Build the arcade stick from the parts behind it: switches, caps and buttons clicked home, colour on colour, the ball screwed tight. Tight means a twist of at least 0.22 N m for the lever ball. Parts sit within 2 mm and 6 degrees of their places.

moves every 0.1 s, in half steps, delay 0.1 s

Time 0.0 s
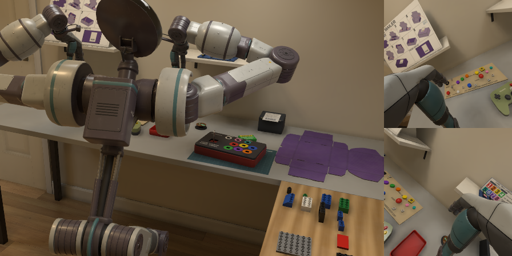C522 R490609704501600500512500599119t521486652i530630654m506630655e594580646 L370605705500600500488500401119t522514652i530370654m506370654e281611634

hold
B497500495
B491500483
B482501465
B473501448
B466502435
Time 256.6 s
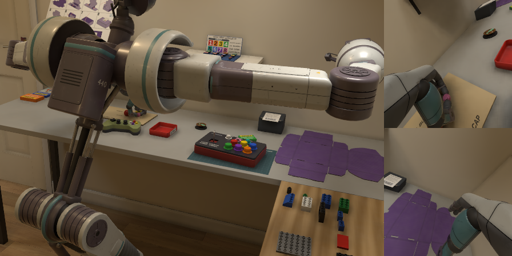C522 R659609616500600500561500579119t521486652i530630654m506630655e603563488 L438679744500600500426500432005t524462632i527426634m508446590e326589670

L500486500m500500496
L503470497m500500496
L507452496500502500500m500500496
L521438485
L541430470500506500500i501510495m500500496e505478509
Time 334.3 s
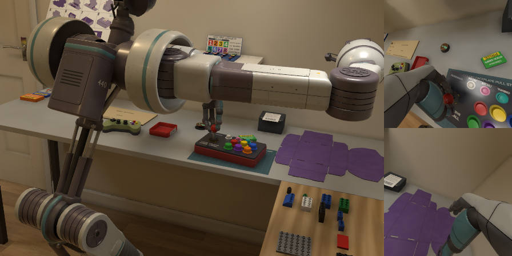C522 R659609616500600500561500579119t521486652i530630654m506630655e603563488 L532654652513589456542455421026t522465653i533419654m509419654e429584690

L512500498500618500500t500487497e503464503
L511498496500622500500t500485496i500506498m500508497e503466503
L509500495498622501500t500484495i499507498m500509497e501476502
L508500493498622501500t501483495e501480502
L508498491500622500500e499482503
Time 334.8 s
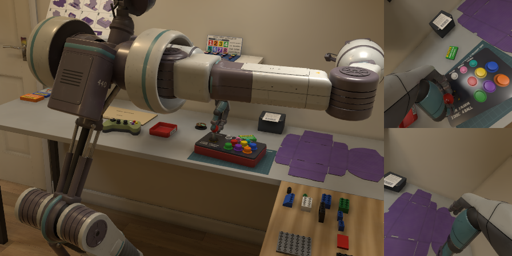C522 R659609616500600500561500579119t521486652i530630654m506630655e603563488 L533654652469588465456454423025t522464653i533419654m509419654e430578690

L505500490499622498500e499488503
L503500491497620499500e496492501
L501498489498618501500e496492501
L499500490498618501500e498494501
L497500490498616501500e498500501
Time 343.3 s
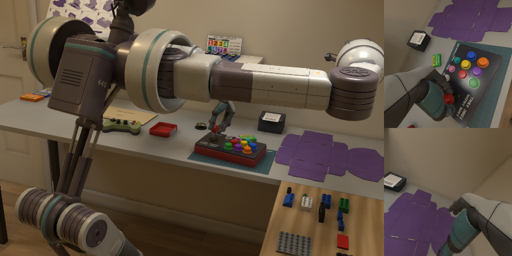C522 R659609616500600500561500579119t521486652i530630654m506630655e603563488 L533654652456588483426454451025t522465653i534420655m509420655e431575690

L498500488497618499500e496494501
L496500489498616501500e496496501
L495500491498616501500e498500501
L493500492498614501500e498500501
L491500492498612501500e498502501
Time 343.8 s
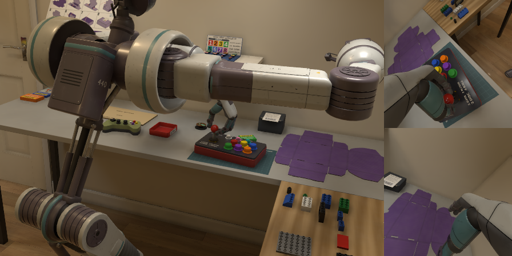C522 R659609616500600500561500579119t521486652i530630654m506630655e603563488 L533654651460588524416454529025t522465653i534420655m509420655e431573690

L492500494499612503500e500504500
L491500497499612503500e500504500
L489500497499614503500t500482495e500504500
L489500499501614502500e500502500
L490500501501616502500e502500499
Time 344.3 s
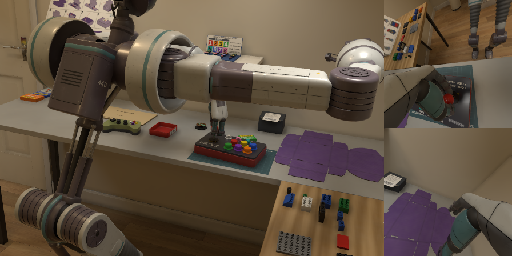C522 R659609616500600500561500579119t521486652i530630654m506630655e603563488 L532654651498589546476455586025t522465653i534420655m509420655e430574691

L489500505501616502500e504496499
L492500507499616503500e504494499
L492500509501616504500e506492498
L495500510501618502500e506492498
L497500511501620502500e506484500
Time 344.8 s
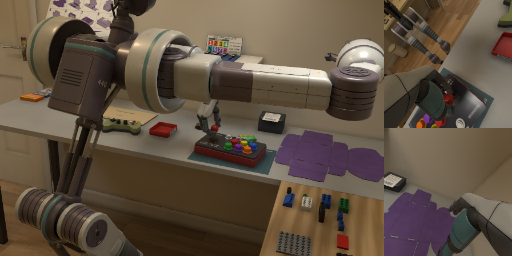C522 R659609616500600500561500579119t521486652i530630654m506630655e603563488 L531654652540588523566454560025t522465653i534421655m509420655e430573691

L499500509501600502500e506484500
L499500504503558501500
hold
hold
hold
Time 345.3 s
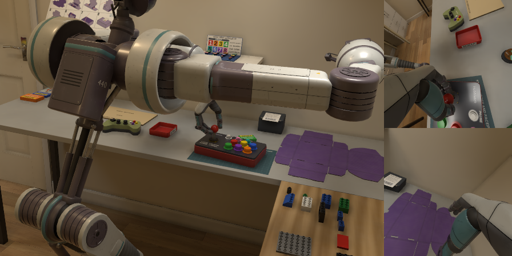C522 R659609616500600500561500579119t521486652i530630654m506630655e603563488 L532654652547588498588454515024t522465653i534420655m509420655e431571691

Lt500490497i499504499m500505498
Lt500499500i500501500m500501500
Lt500501500i500499500m500499500
hold
Lt500500499i500499500m500499500
Lt500501500i500499500m500499500
Lt500504500i500495500m500495500
Lt499507500i499492500m500491499
Lt499505500m500493499
Lt499502500i500497500m500497500
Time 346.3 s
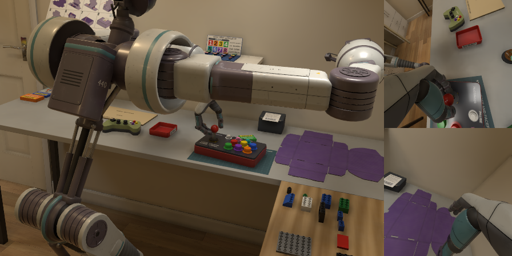C522 R659609616500600500561500579119t521486652i530630654m506630655e603563488 L531654652546589499588454515037t522471653i534414655m509414655e431571691

hold
Lm500501500
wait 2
L500500500500478500500i499500500
L501500496500434500500
L501500491500398500500e497514499
L503500489500384500500e497510499
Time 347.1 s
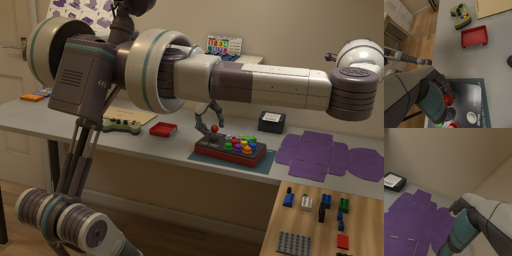C522 R659609616500600500561500579119t521486652i530630654m506630655e603563488 L532654652546589507583454531042t521473653i533411655m509411654e431572691

L505500490499382498500e498502501
L505502490499382498500
L508500493499384498500
L510498497499384498500e498500501
L510502499499384498500e500498500
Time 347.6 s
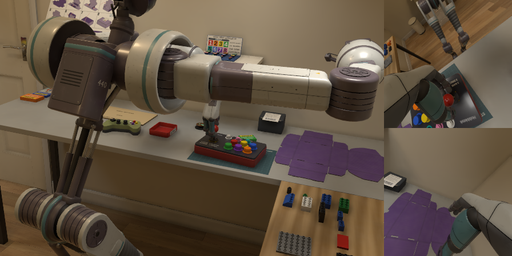C522 R659609616500600500561500579119t521486652i530630654m506630655e603563488 L532654651518588543518454587042t521473653i533411655m509411654e431574690

L511500501499386498500e498496501
L509500501499388498500e498498501
L509500503501388497500e498498501
L508500506501388497500e498498501
L507500508501388497500e498498501
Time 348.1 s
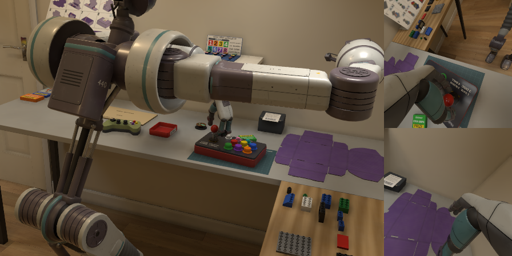C522 R659609616500600500561500579119t521486652i530630654m506630655e603563488 L532654651474588539438454563042t521473653i533411655m509411654e431573690

L505500511501386497500e496500501
L503500510501384497500e498502501
L501500510501384497500e498502501
L499500511502382499500e498504501
L497500511502380499500e497512499
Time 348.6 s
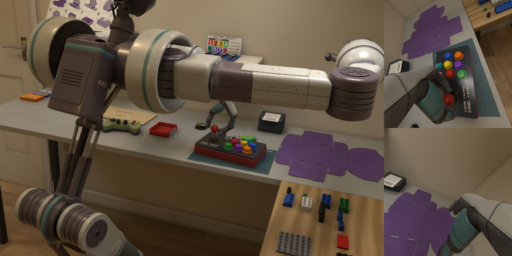C522 R659609616500600500561500579119t521486652i530630654m506630655e603563488 L533654652454589500413454483042t521473653i533411655m509411654e431573690

L497500509502378499500e497514499
L494500508501378497500e497516499
L492502507502378499500e497522499
L489500505500378500500e497524499
L490500503500378500500e499526498
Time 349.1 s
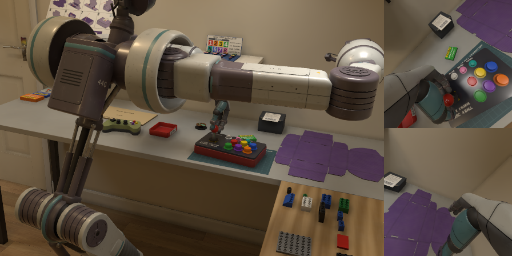C522 R659609616500600500561500579119t521486652i530630654m506630655e603563488 L533654652477589460471454416042t521473653i533411655m509411654e430577690

L489500499501378502500e499530496
L491500497501404502500e503526495
L495500497501450502500
L499502498501486502500
hold
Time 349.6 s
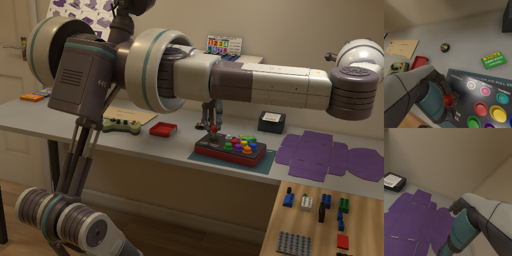C522 R659609616500600500561500579119t521486652i530630654m506630655e603563488 L532654653515589456545454423042t521473653i533411655m509411654e429583690

hold
Lt500498500i500502500m500502500
Lt500494500i500506500m500505500
Lm500505500
Lt500495500i500506500m500505500
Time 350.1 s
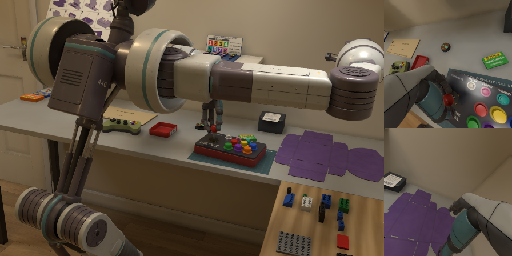C522 R659609616500600500561500579119t521486652i530630654m506630655e603563488 L532654653515589456546455423035t521470653i533415655m509414654e429583690

Lt500495500i500506500m500505500
Li500506500m500505500
Lt500501500i500501500m500502500
Lt501493498i500504498m500503498
Lt501485496i499507497m499505497
Lt502480495i499510497m499508497
L500498500500508500500
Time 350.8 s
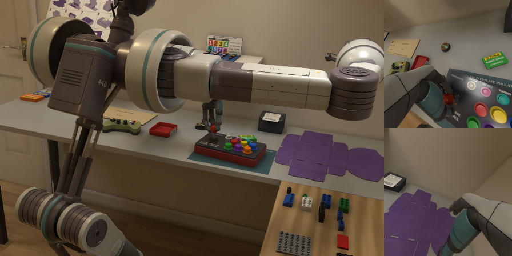C522 R659609616500600500561500579119t521486652i530630654m506630655e603563488 L532655653515589456546455423026t521466653i534420654m509419654e429583690

L504498501500546500500t502482495
L509500501500590500500t501485496i498509498m500507498e503474503
L513500500500616500500t500487497i499508498m500506498e505466503
L512498498500622500500t500486496m500507497e503468503
L511498495498622501500t501483495i499509497m500508497e501476502
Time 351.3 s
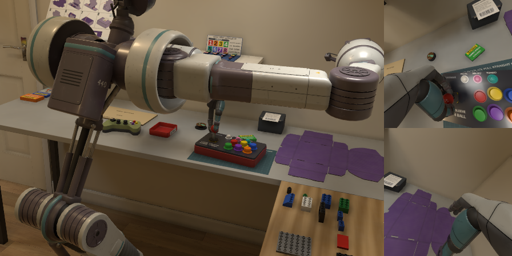C522 R659609616500600500561500579119t521486652i530630654m506630655e603563488 L532655652492589455503455411024t522465653i534420655m509420654e430579690

L508500493498622501500t501482495e501480502
L508498491498622501500e499482503
L505498490499622498500i498509498e499486503
L503498489497620499500e496492501
L501498489498618501500e496494501
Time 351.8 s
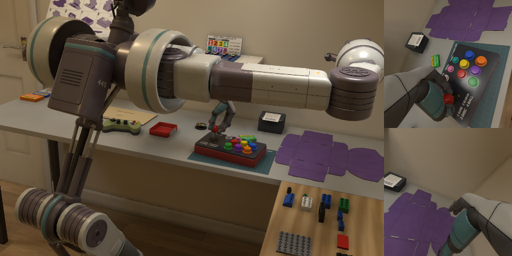C522 R659609616500600500561500579119t521486652i530630654m506630655e603563488 L533655652456588485424454454024t521465653i534421654m509420654e431574690

L499500490498618501500e498496501
L497500490498618501500e498500501
L495498491498614501500e498500501
L493500492499612503500
L492500494499612503500e500500500
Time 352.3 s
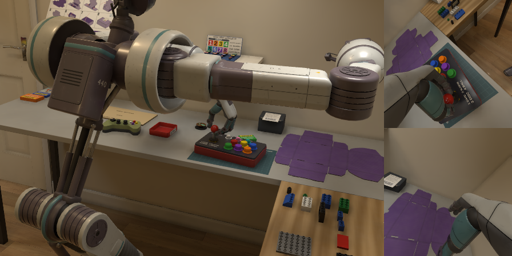C522 R659609616500600500561500579119t521486652i530630654m506630655e603563488 L532655651464589529420455540024t522465653i534421655m509420654e431573690

L490500495499612503500e502500499
L491498497499612503500e502500499
L489500499499614504500e502504499
L490500501499616504500e504502499
L490500503501616502500e504498499
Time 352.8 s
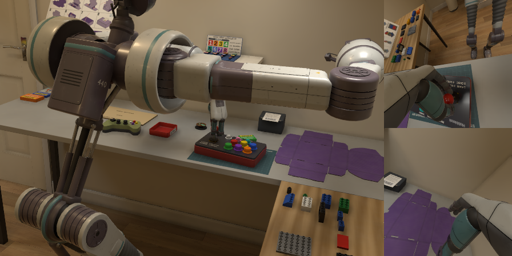C522 R659609616500600500561500579119t521486652i530630654m506630655e603563488 L532655651504589546488455588024t522465653i534421655m509420654e430573691

L491500505501616502500e504494499
L492500507501616504500e506494498
L494500508501618504500e508488500
L495500510501620504500e508486500
L497500509501610502500e506486500
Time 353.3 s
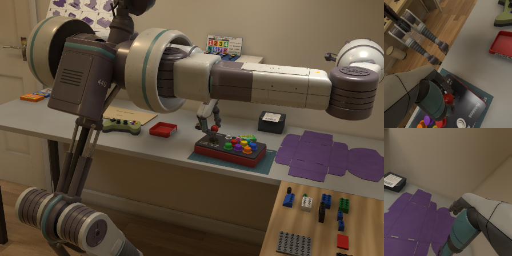C522 R659609616500600500561500579119t521486652i530630654m506630655e603563488 L532655652542588521568454557024t522465653i534421655m509420654e430572691

L500498506501570502500
L499500503503528501500
hold
hold
Lt500487497i499507498m500505498
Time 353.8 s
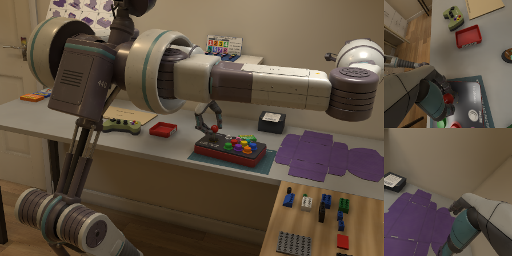C522 R659609616500600500561500579119t521486652i530630654m506630655e603564488 L532655652547588498588454515024t522465653i534421655m509420654e431570691

Lt500496499i500502499m500502499
Lt500501500i500499500m500499500
hold
Li500499500m500499500
Lt500501500i500499500m500499500
Lt500503500i500496500m500496500
Lt500507500i500492500m500492500
Lm500494500
